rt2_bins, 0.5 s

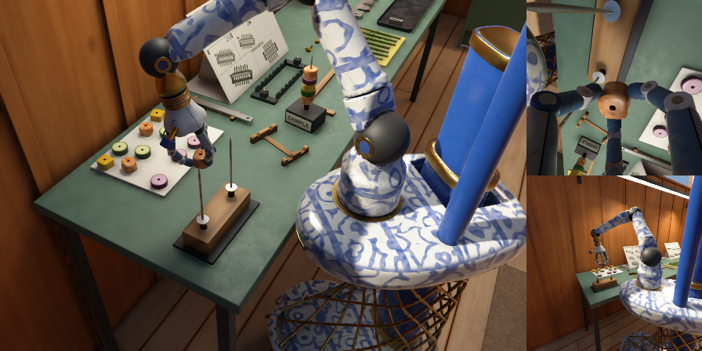R 414 -141 981, -25 7 -97, 48 -86 -18, 34, tips 0 -25 146, 22 13 146, -22 13 145. Base. Camera 518 673 1676, -22 -70 -68, -96 27 3

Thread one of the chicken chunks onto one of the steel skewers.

0 134 140 171 128 127 199 221 128 129 128 127 128 128 129 127 127 128 128 128
